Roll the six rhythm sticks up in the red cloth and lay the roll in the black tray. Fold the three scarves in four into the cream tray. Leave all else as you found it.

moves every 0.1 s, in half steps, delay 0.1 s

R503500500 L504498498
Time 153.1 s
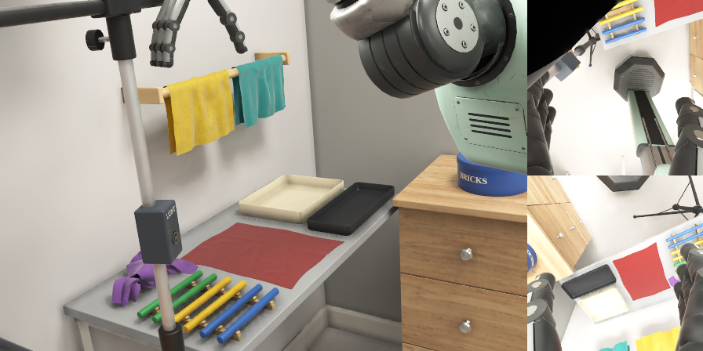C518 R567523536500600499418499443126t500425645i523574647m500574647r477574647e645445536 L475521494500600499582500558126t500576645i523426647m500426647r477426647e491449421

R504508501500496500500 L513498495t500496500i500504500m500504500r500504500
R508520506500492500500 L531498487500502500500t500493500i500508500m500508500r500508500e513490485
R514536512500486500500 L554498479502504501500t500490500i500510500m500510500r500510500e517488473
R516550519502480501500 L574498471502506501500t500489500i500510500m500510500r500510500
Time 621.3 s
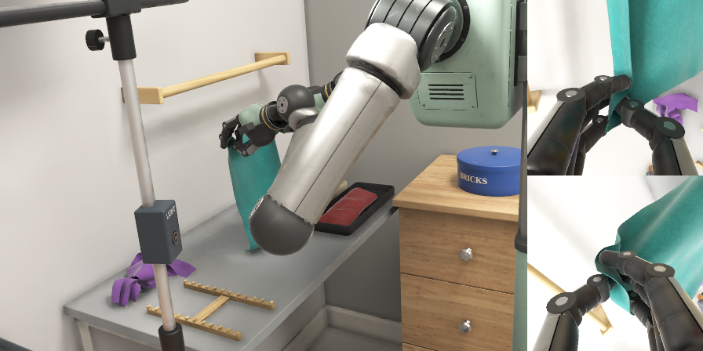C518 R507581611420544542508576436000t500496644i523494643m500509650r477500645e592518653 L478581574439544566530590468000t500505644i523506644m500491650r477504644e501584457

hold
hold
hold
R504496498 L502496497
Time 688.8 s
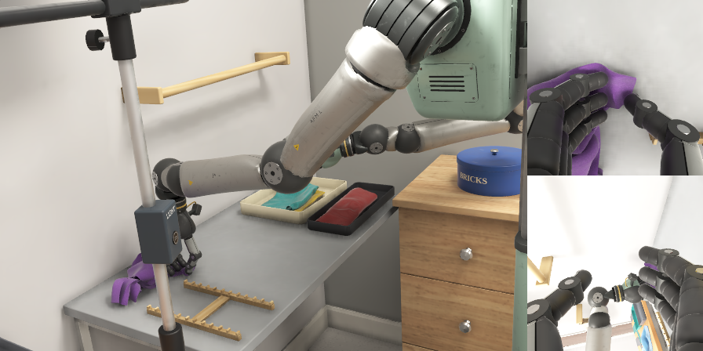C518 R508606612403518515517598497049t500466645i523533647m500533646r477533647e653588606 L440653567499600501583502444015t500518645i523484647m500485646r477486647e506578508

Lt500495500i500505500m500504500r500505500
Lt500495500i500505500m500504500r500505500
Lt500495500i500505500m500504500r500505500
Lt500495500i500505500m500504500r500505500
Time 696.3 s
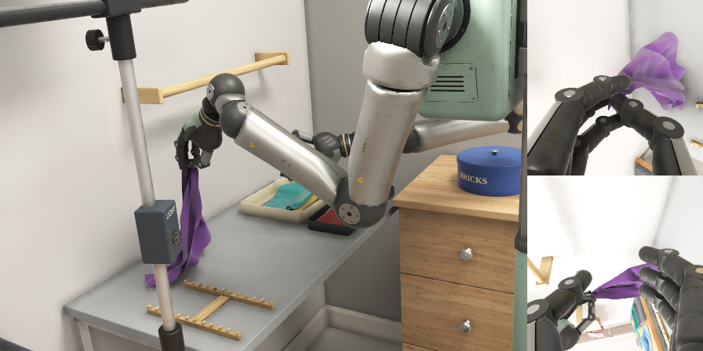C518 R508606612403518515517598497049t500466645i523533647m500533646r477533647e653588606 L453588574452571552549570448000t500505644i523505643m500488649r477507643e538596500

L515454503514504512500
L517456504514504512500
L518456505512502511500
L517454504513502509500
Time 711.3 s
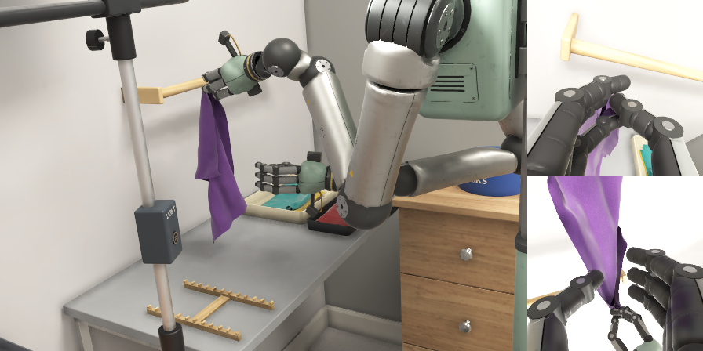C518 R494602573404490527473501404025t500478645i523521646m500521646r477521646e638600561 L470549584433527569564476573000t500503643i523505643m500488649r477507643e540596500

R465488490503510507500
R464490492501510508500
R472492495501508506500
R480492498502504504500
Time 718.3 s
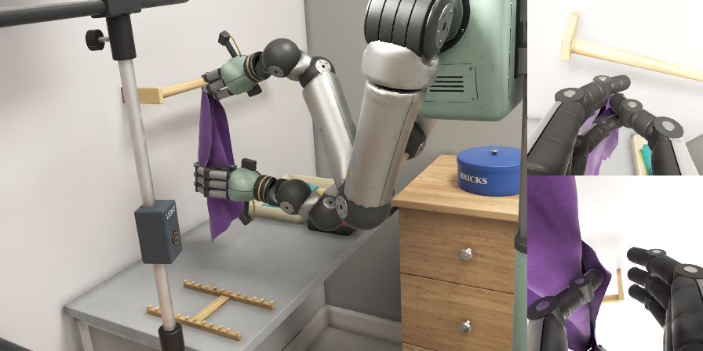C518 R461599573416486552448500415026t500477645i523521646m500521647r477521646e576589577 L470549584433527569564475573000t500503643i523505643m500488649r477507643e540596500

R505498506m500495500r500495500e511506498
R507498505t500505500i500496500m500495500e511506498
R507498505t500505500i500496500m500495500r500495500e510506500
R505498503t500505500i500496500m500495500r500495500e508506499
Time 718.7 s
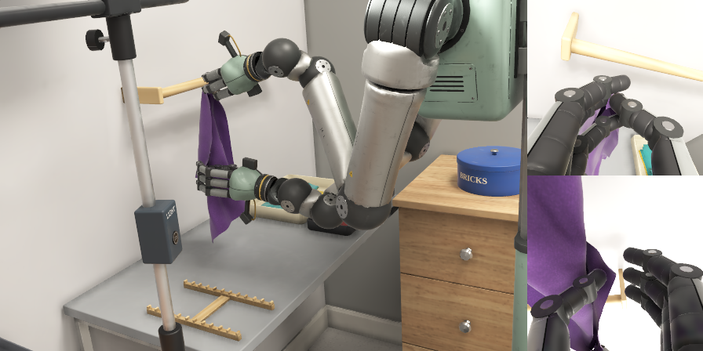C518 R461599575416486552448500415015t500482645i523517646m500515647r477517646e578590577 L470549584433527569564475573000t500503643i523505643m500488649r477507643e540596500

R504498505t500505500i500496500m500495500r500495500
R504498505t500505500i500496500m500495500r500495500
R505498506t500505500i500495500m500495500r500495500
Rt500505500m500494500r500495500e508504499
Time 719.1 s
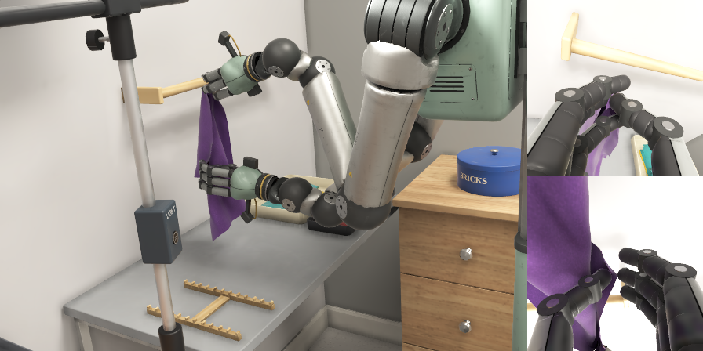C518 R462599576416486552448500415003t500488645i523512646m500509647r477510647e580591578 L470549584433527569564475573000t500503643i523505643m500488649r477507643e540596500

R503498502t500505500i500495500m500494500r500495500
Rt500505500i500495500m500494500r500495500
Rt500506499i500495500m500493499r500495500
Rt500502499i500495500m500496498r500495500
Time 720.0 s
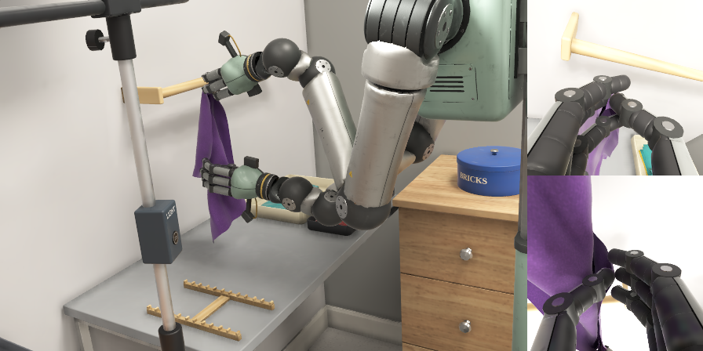C518 R462599576416486552448500415000t500491646i523501645m500508648r477500645e581592577 L470549584433527569564475573000t500503643i523505643m500488649r477507643e540596500

hold
hold
Rm500484493
hold
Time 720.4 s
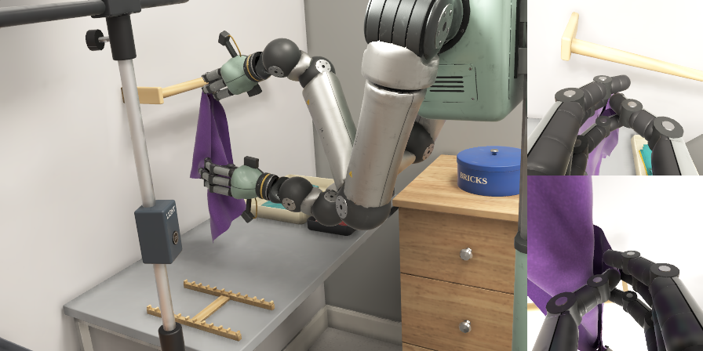C518 R462599576416486552448500415000t500497643i523497643m500510650r477495643e581592577 L470549584433527569564475573000t500503643i523505643m500488649r477507643e540596500

hold
hold
hold
hold
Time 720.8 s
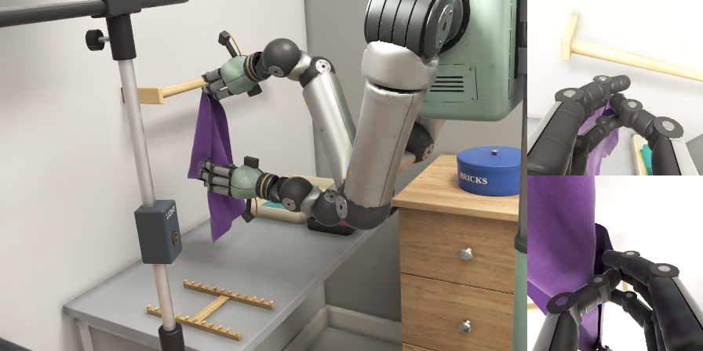C518 R462599576416486552448500415000t500497643i523497643m500511650r477495643e581592577 L470549584433527569564475573000t500503643i523505643m500488649r477507643e540596500

hold
hold
hold
hold
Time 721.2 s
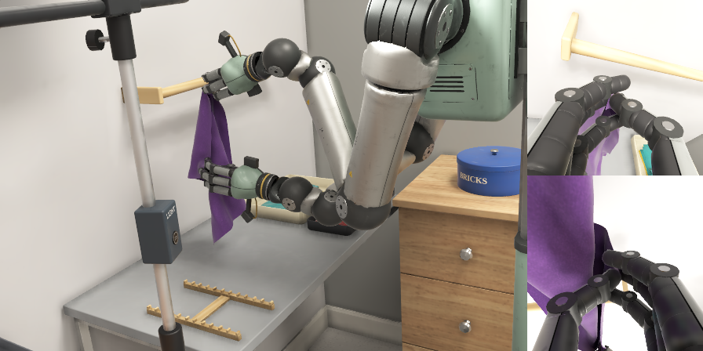C518 R462599576416486552448500415000t500497643i523497643m500511650r477495643e581592577 L470549584433527569564475573000t500503643i523505643m500488649r477507643e540596500

hold
R507498497
R510498497500498500500
R513498495
R516496494500496500500e519508504
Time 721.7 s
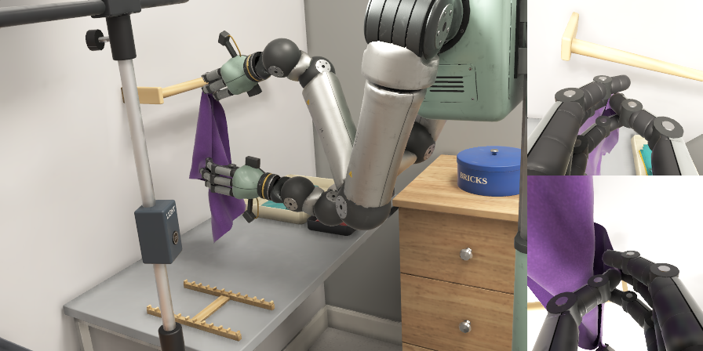C518 R463599576415486551448500414000t500497643i523497643m500511650r477495643e582592578 L470549584433527569564475573000t500503643i523505643m500488649r477507643e540596500

R517496493e525510503
R518496495500496500500e522510503
R516496494500496500500
R516496494500496500500
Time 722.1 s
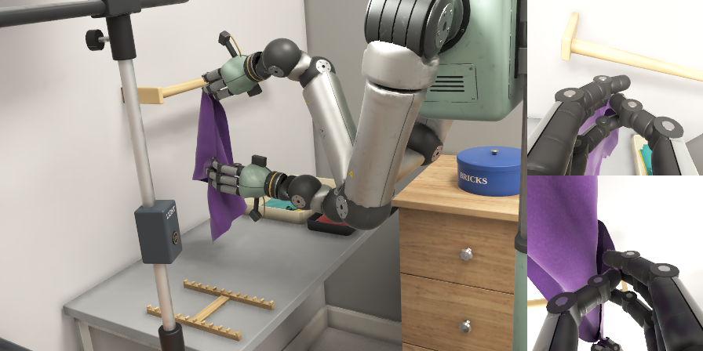C518 R466598575414486549451500413000t500497643i523497643m500511650r477495643e586594579 L470549584433527569564475573000t500503643i523505643m500488649r477507643e540596500

R516496494500496500500
R516496494500496503500
R516496492500496503500
R516496492500496500500
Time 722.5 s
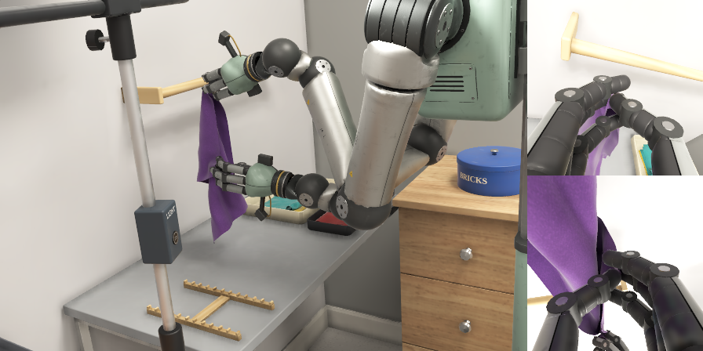C518 R470598573412486546454500411000t500497643i523497643m500511650r477495643e590595581 L470549584433527569564476573000t500503643i523505643m500488649r477507643e540596500

R513498495
R510498497500498500500
R507498497
hold
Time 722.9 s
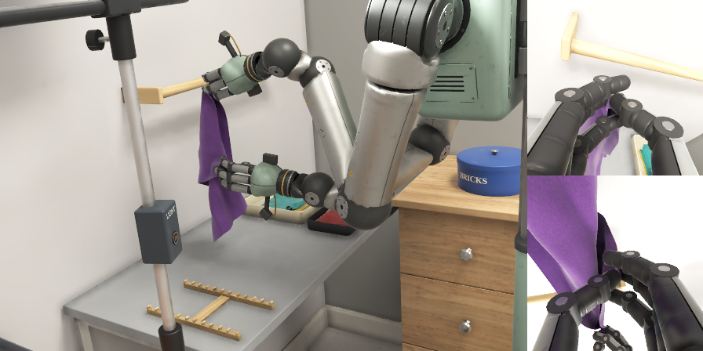C518 R472597572411486544455500411000t500497643i523497643m500511650r477495643e592596583 L470549584433527569564476573000t500503643i523505643m500488649r477507643e540596500

hold
hold
R508496503503498500500 L503498500501498498500
R515492506504496498500 L501498498
R525490510508494496500 L501498498501498498500
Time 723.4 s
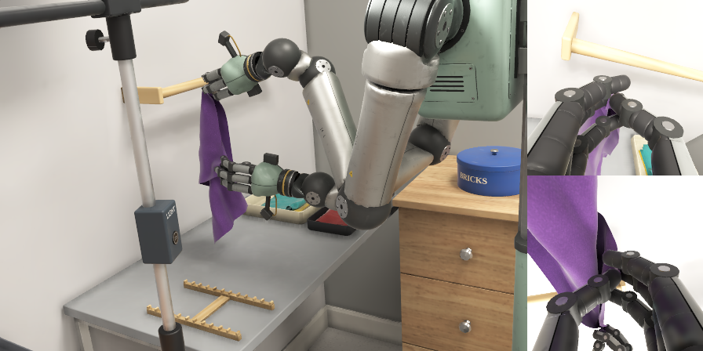C518 R472597572411486544456501410000t500497643i523497643m500511650r477495643e593596584 L470549584433528569564475573000t500503643i523505643m500488649r477507643e540596500

R531486512511494495500 L501498496504498498500
R532486513511494495500 L501498496505500496500
R531486512509492494500 L499500494
R531484512510492492500 L497498493502498497500
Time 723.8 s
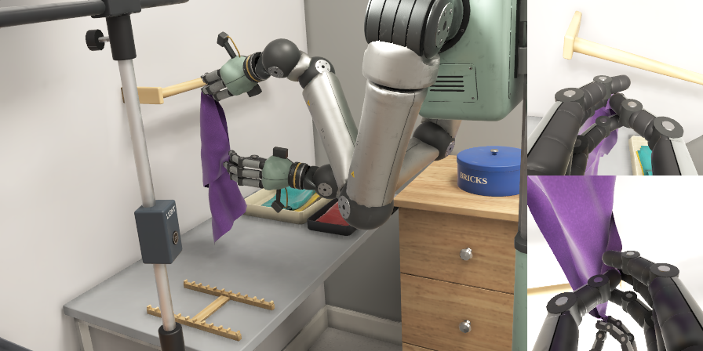C518 R478595575409487539460509409000t500497643i523497643m500511650r477495643e598596593 L469549584433527569563472573000t500503643i523505643m500488649r477507643e541596500

R530484514512492494500 L499498494505498496500
R530486516511492495500 L499500494505498496500
R529484518511492495500 L497500493502498497500
R525484517515496493500e517482546 L497498493505498496500
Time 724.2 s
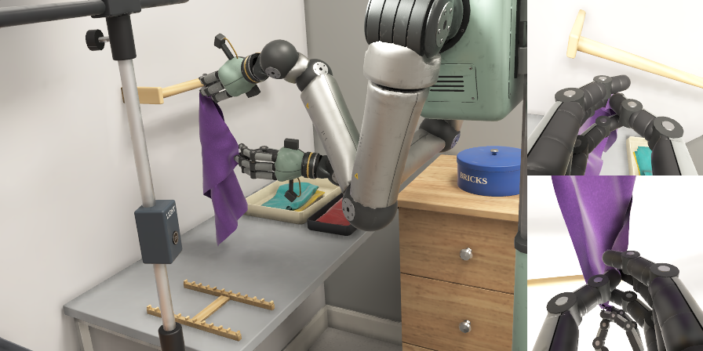C518 R485592578406489531467518407000t500497643i523497643m500511650r477495643e606593606 L468549582433528568561468573000t500503643i523505643m500488649r477507643e542597499

R521484519517498490500 L497500493506498495500
R518484520517500490500 L497500493506498495500
R518484523517500490500 L499500492506498495500
R518484523517500490500 L499500492506498495500e498502496
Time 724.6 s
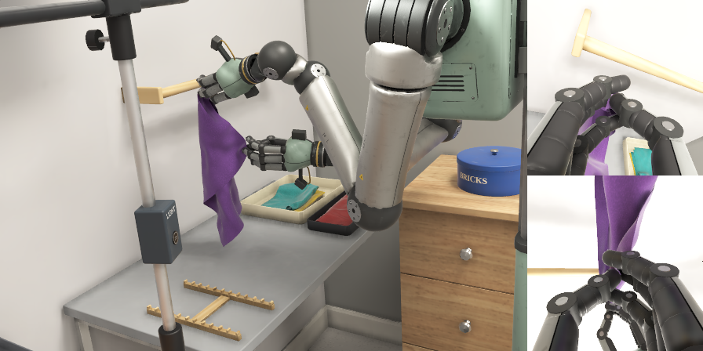C518 R489589582405492529470530410000t500497643i523497643m500511650r477495643e609590612 L467550582433527569559463572000t500503643i523505643m500488649r477507643e545597499

R517482524519500491500 L496498492506498495500e488502489
R515482523519500491500 L496500492506498495500e489502488
R514482525517500490500 L497500490506498495500e498500489
R513484524517500490500 L497500490505498496500
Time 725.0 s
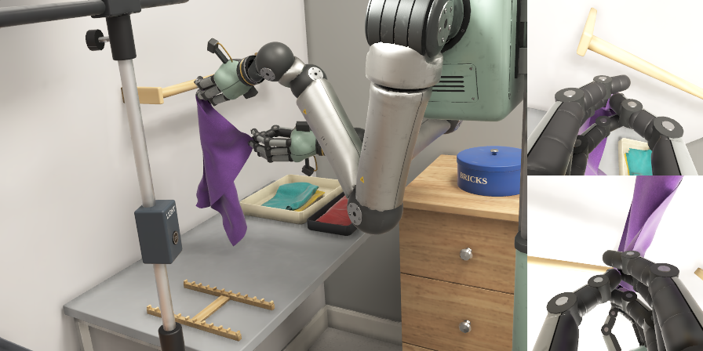C518 R492585588404495528473544415000t500497643i523497643m500511650r477495643e612587619 L466550580433528569556458571000t500503643i523505643m500488649r477507643e544598497

R511482522517498490500 L497500490506498495500
R509480521517498490500 L499502492506498495500
R508480520517500490500 L497502493505498493500
R505482518517502490500 L497502493503498495500e504500498
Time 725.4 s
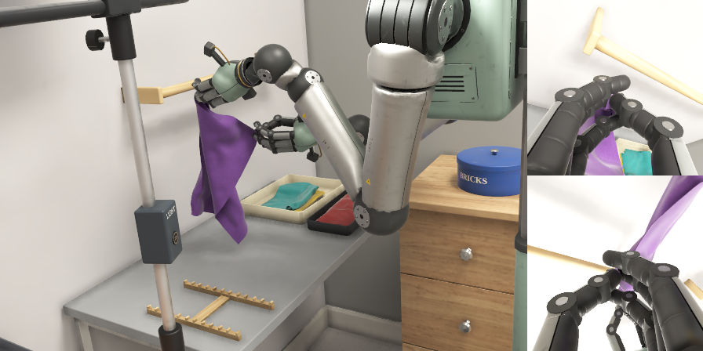C518 R495582593404500527478557421000t500497643i523497643m500511650r477495643e615582626 L465551579433527569553452570000t500503643i523505643m500488649r477507643e547598496

R503482517517502490500 L496504492505498496500e498502489
R501482516517500490500 L497504490505498496500e499504487
R501480516515500489500 L499502492506498495500e501502491
R500480517515502489500 L499502492506498495500
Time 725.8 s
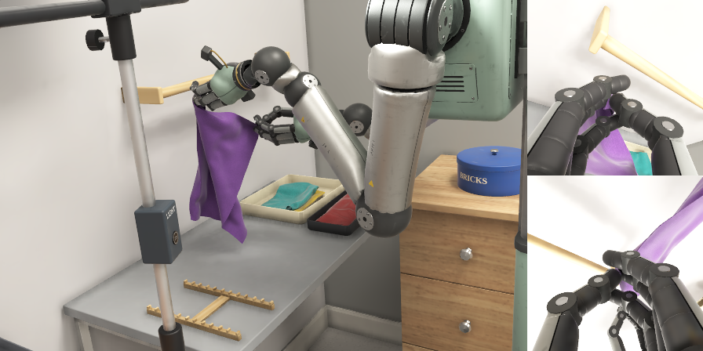C518 R495578598404504528483569430000t500497643i523497643m500511650r477495643e615578631 L464552577433528569549448569000t500503643i523505643m500488649r477507643e548599494

R498480516518502488500 L499504492505498496500
R498480516518500488500 L499502492505498496500e507502500
R498480516517500490500 L499504492505498496500e497502493
R497480515517500490500 L497504493506498495500e497502490
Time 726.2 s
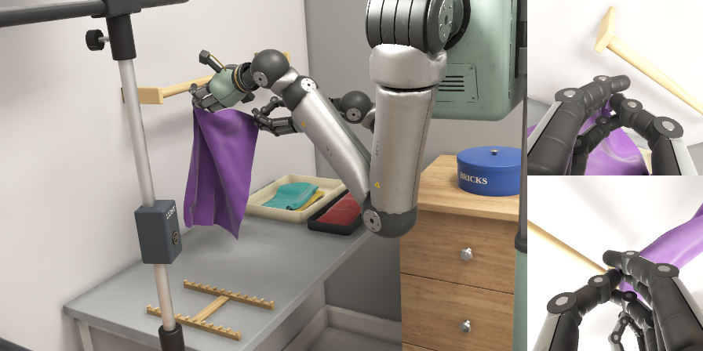C518 R495574602405509529488578438000t500498643i523497643m500511650r477495643e615575634 L463553576433527569547444568000t500503643i523505643m500488649r477507643e550599494

R496478512517502490500 L497504493506498495500
R496478512515502489500 L500504493503498495500
R496480512515500489500 L500506493503498495500e507500500
R495480514515500486500t500510495 L499506494505498493500e510498502
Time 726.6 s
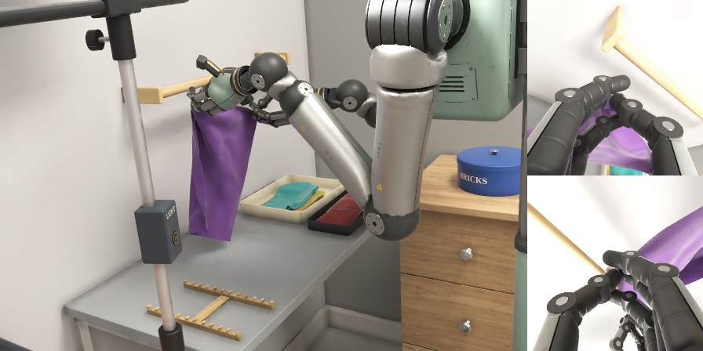C518 R494570605406513531495586449000t500498643i523497643m500511650r477495643e613572636 L462554575433528568543440567000t500503643i523505643m500488649r477507643e551600493

R492478514513502485500 L499508494505498493500e512498504
R491476513513502485500 L499510494505498493500e506500499
R490476510513500485500 L499510494505498493500e499502492
R490476510513500485500 L499510494505498493500e494502488
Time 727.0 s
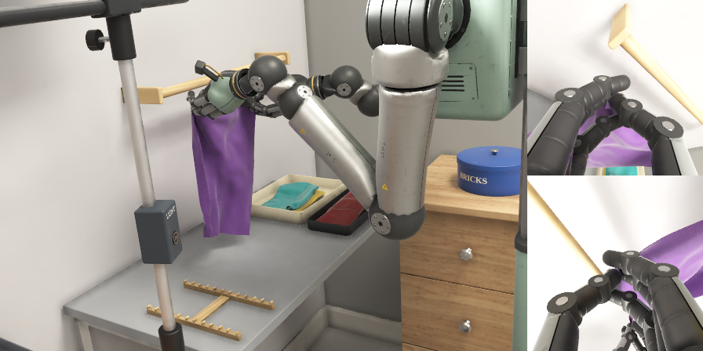C518 R492566610408520534505591459000t500498643i523497643m500511650r477495643e609566640 L462557574433529568538435565000t500503643i523505643m500488649r477507643e553600492

R489476509513500485500 L501510496505498493500e495502489
R490478508513500485500 L501510496505498493500e501500498
R491478509510502485500 L501510496503498495500e509498504
R493482507509502487500 L500508497503498495500
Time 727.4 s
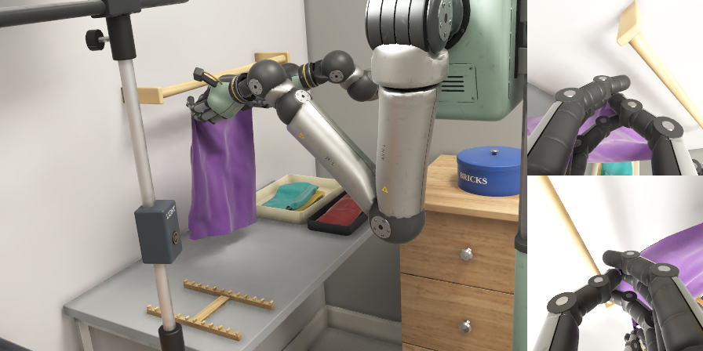C518 R489561612411528536516593468000t500498643i523497643m500511650r477495643e606562643 L462559574433530568534431564000t500503643i523505643m500488649r477507643e553600490

R496486502509500491500 L501504498502498497500
R498494499 L502502497
hold
hold
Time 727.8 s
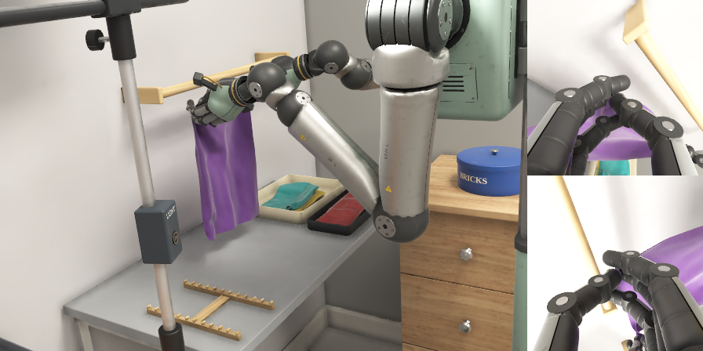C518 R488559614413531538521594472000t500498643i523497643m500511650r477495643e606562643 L461561574433531568532430563000t500503643i523505643m500488649r477507643e554600490

R503498495500500500500
R502498497
hold
hold
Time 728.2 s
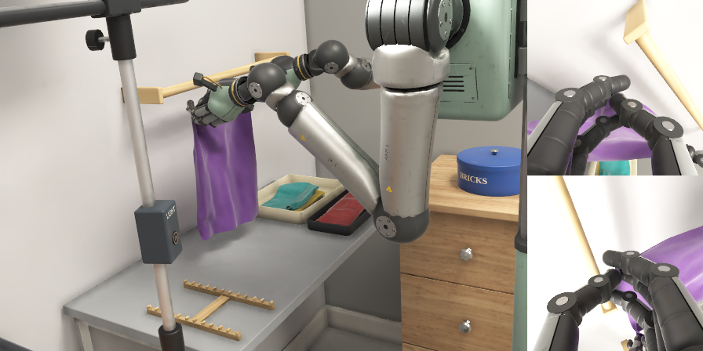C518 R488559614413531538521594472000t500498643i523497643m500511650r477495643e606562642 L461561574433531568532430563000t500503643i523505643m500488649r477507643e554600490

hold
hold
R502500494
R503500492
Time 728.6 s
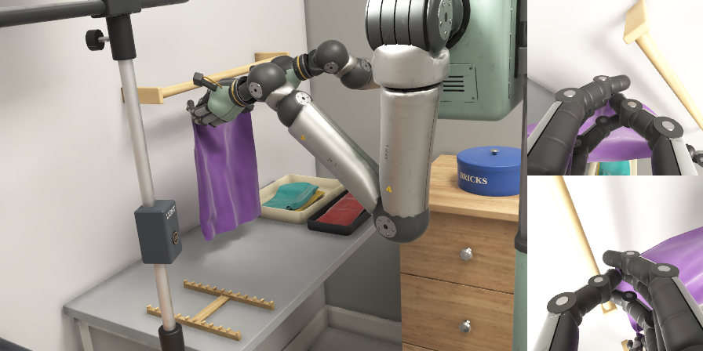C518 R488559614413531538521594472000t500498643i523497643m500511650r477495643e606562642 L461560574433531568532430563000t500503643i523505643m500488649r477507643e554600490

R502498494
hold
hold
hold
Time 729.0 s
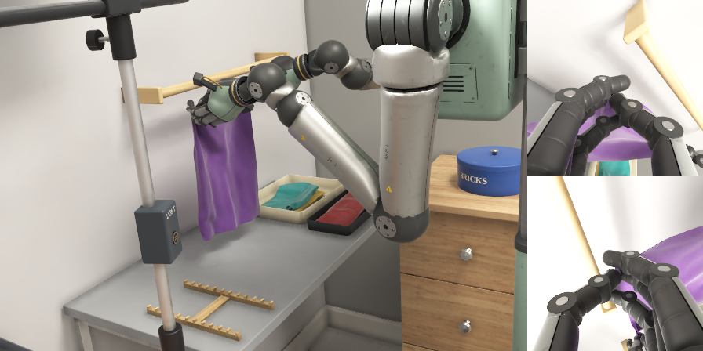C518 R488559613413531538521594472000t500498643i523497643m500511650r477495643e606562643 L461560574433531568532430563000t500503643i523505643m500488649r477507643e554600490

hold
hold
hold
hold
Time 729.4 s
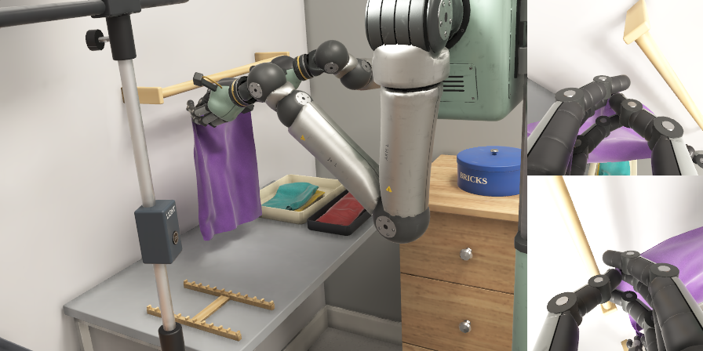C518 R488559613413531538521594472000t500498643i523497643m500511650r477495643e606562643 L461560574433531568532430563000t500503643i523505643m500488649r477507643e554600490

hold
hold
R497502493498500496500 L501502498498500496500
R498506496495500489500 L498506499495500494500
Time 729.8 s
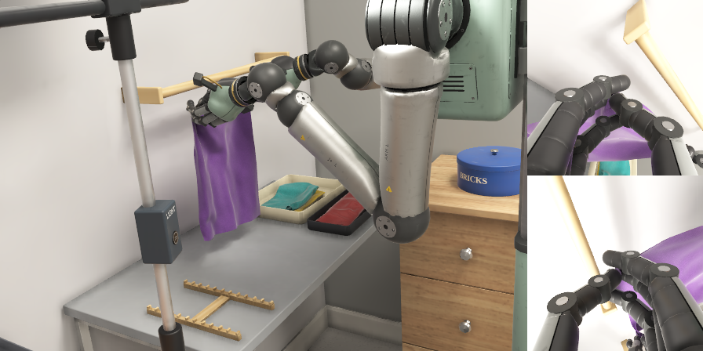C518 R488559613413531538521594472000t500498643i523497643m500511650r477495643e606562643 L461560574433531568532430563000t500503643i523505643m500488649r477507643e554600490

R500510500493500485500 L497510500491500491500
R501512506494500484500 L497512500490500490500
R500516507493502483500 L496514499490500490500
R499518509491502479500 L494518498489500488500
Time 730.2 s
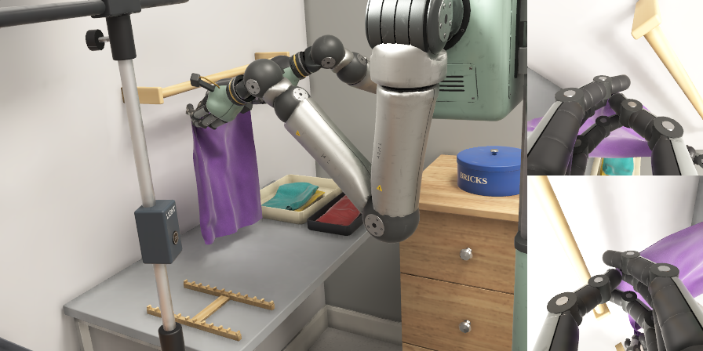C518 R487562613416541536530590468000t500498643i523497643m500511650r477495643e607582625 L461563574435539566528432567000t500503643i523505643m500488649r477507643e549600491

R499518509492500477500 L496518499488500486500
R500518507490500476500 L497516500488500486500
R502518504490502476500 L501518498486500488500
R506520499492502480500 L506522499486500488500
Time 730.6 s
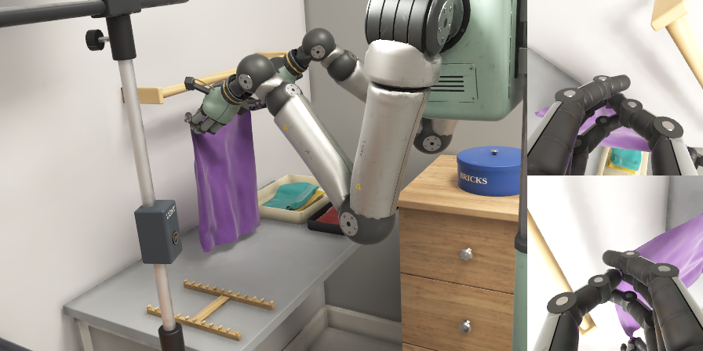C518 R487567615426559532547579461000t500498643i523497643m500511650r477495643e594594593 L460568574440552561521436574000t500503643i523505643m500488649r477507643e535598488

R511522498493500483500 L510524497486500488500
R517524497493500485500e482502463 L515524493489500488500
R519524494495500487500e491502471 L520524489491500489500
R521526491495500487500e498502482 L521526488490500490500
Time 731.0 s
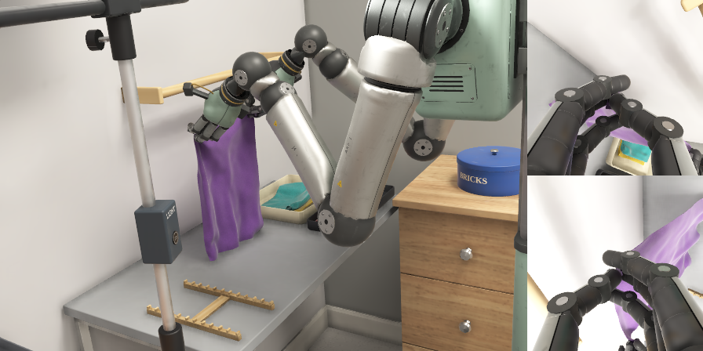C518 R489572615433569529555572457000t500498643i523497643m500511650r477495643e591595587 L461573573445561557516441579000t500503643i523505643m500488649r477507643e530597485

R521526491495500487500 L520524489490500490500
R521524491494502488500 L520524489491500491500
R521524491494502491500 L521524488493500493500
R522524489497500493500 L522524486495500494500
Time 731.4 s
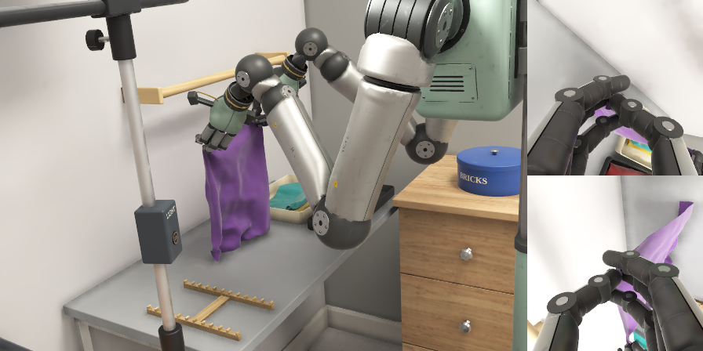C518 R494579613441577526562563454000t500498643i523497643m500511650r477495643e592596583 L466580571450569551512447584000t500503643i523505643m500488649r477507643e527597480

R522522486499500494500 L522522486496500495500
R522522486499502494500 L522522486495498497500
R522524486497502493500 L522524486495498497500
R522524486496500495500 L522524486495500497500
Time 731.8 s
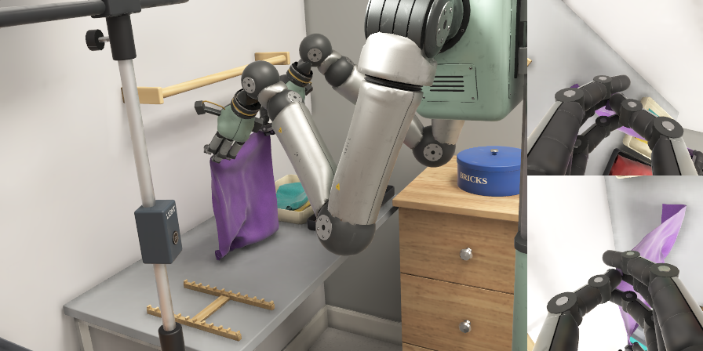C518 R499584610445580525565560453000t500498643i523497643m500511650r477495643e597597582 L470586568451573548509449586000t500503643i523505643m500488649r477508643e527597475

R523524485496500495500 L523524485496500495500
R525522486498500496500 L523522485496500495500
R524524487499500494500 L522522486495500497500
R521524488497502493500 L522524486495498497500
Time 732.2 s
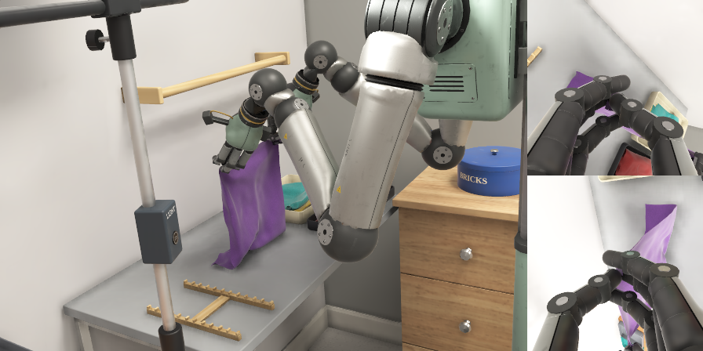C518 R503589607447582523566557451000t500498643i523497643m500511650r477495643e601599580 L474591565454576546507451587000t500503643i523505643m500488649r477508643e528597471

R522524486496502495500 L522524486495498497500
R522522486498500496500 L522522486496500495500
R522522486499500494500 L523522485498500496500
R522522486 L523522485497500498500
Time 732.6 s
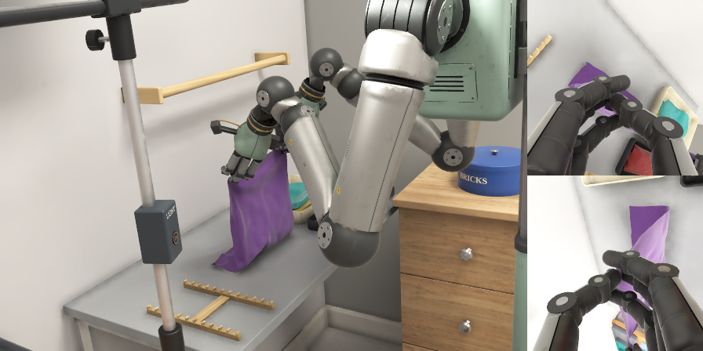C518 R507595604451584522568553450000t500498643i523497643m500511650r477495643e606600579 L479596562456579543505454589000t500503643i523505643m500488649r477508643e528597466

R523524485498500496500 L523522485495500497500
R523524485498500496500 L524522487496498495500
R522522486498502496500 L522524486496498495500
R524524487498502496500 L522524486495500497500
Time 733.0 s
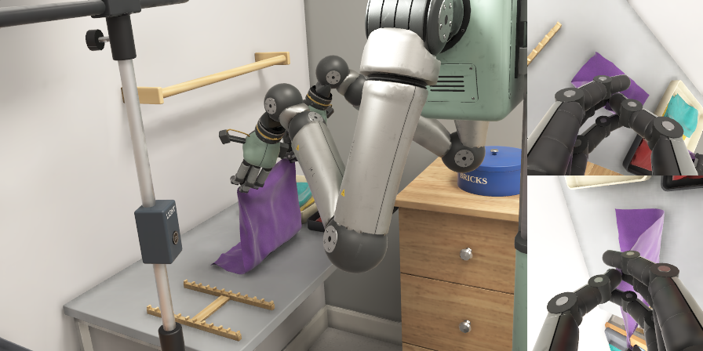C518 R512600601454586521570550449000t500498643i523497643m500511650r477495643e611601579 L484601559458581541503456590000t500503643i523505643m500488649r477508643e529597460

R524524487498500496500 L522522486495500497500
R522524486498500496500 L523522485
R522522486498500496500 L525522486498500496500
R523522485498500496500 L522522486496500495500
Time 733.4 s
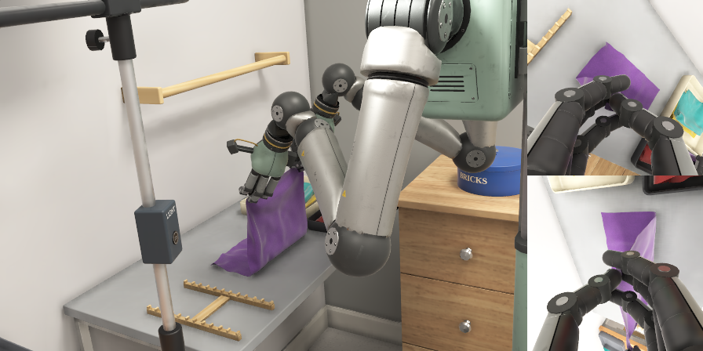C518 R516606598456588520571547448000t500498643i523497643m500511650r477495643e617601578 L488607556460583539502459591000t500503643i523505643m500488649r477508643e530596455

R522522486498502496500 L522522486495498497500
R524524487498502496500 L522524486495498497500
R521520488 L519520487496500495500
R517516490500500497500 L517516490
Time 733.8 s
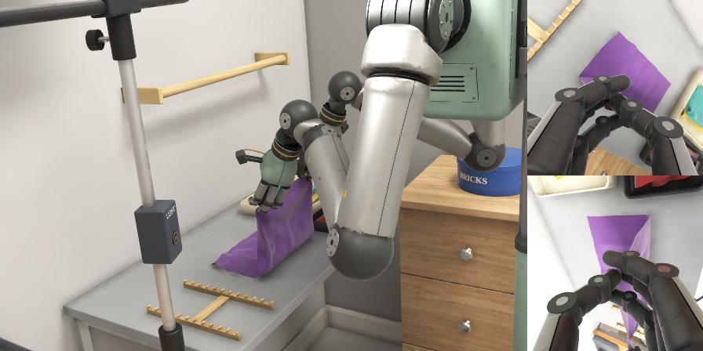C518 R521611595459589519572544447000t500498643i523497643m500511650r477495643e623601578 L493612553462585536500462592000t500503643i523505643m500488649r477508643e530595451

R512510494 L512508494498500499500
L505504496
hold
hold
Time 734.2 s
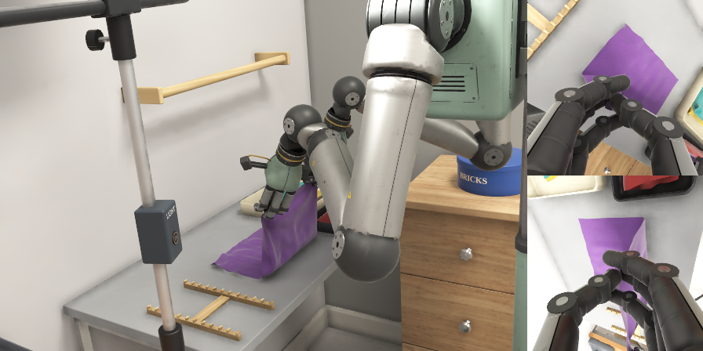C518 R524614594460590519572543446000t500498643i523497643m500511650r477495643e626601579 L495615551464587535500463593000t500503643i523505643m500488649r477508643e532595450

hold
R503498500
hold
R503498502 L503498500
hold
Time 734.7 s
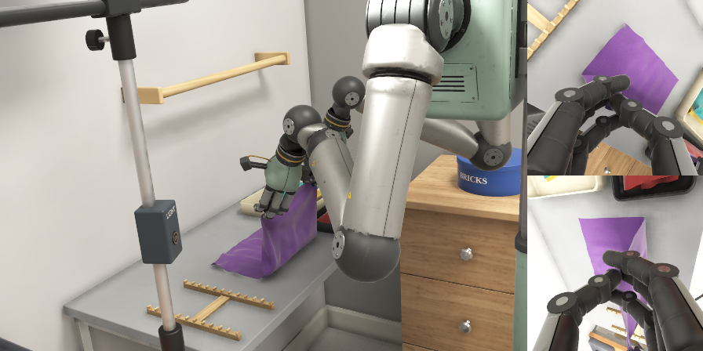C518 R524614594460590519572543446000t500498643i523497643m500511650r477495643e626601579 L495615551464587535500463593000t500503643i523505643m500488649r477508643e532595450

hold
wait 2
R497502505500500497500 L498500503498498499500
R490506508498500496500 L493504507498496496500
R482508512497500493500 L486510512496496495500
